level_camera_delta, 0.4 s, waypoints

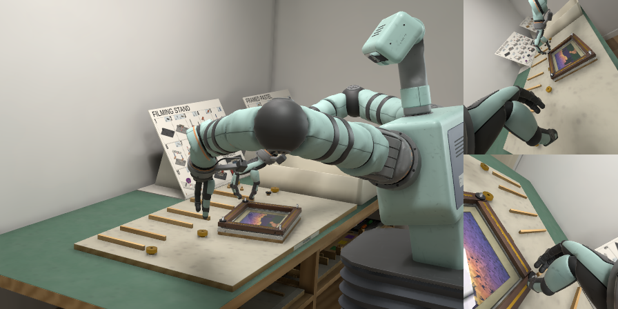R 56 491 1796, 0 100 0, -100 0 9, 20, tips 13 22 105, 17 54 105, 3 55 106. L -47 428 1426, 0 100 0, 17 0 -99, 42, tips 13 -12 104, 18 -66 105, 3 -67 105. Base. Camera 560, 1 20 98, 100 -4 0

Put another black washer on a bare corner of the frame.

R509472553500500500509t500497499i500506500m500505499 L500500499t500500500i500500500m500500500 B500499500
